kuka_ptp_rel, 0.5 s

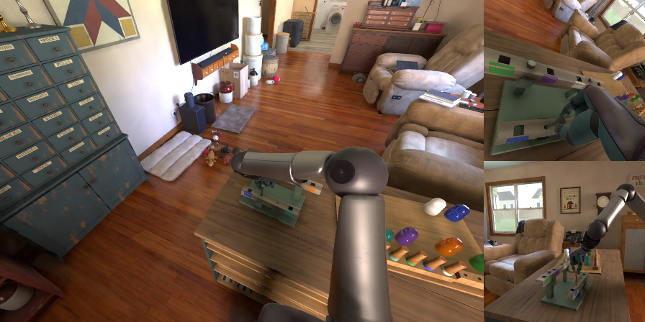R joints -21 51 39 83 -72 73 120, 531 319 152, 0 0 -100, 81 -59 0, 3, tips 16 34 124, 17 59 125, 7 45 62, -10 43 56, -22 42 51. Torso joints 686. Base. Camera 18 189 796, 66 30 -69, 41 -91 0

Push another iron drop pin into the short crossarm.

PTP_REL {A1 -0.31, A2 0.84, A3 -0.64, A4 0.10, A5 -0.55, A6 -0.88, A7 0.35}
GRIP(0.0)
